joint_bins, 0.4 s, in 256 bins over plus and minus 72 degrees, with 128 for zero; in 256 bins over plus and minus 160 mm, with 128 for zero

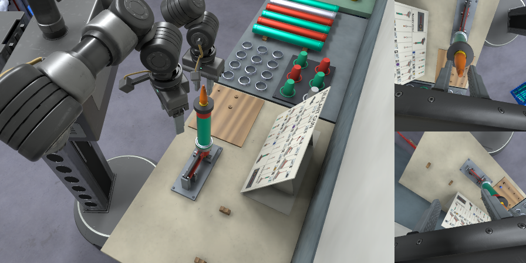R joints 153 33 -113 123 -73 50 148, 379 -227 512, 0 0 -100, -48 88 0, 75. L joints 129 -5 -105 93 -68 38 -104, 449 -37 409, 0 0 -100, -91 42 0, 30. Torso joints 721. Base. Camera 472 -694 1109, -4 58 -82, 100 4 -2

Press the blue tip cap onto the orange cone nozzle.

128 128 128 128 128 128 128 174 132 128 128 124 126 133 124 69 128 128 128 128
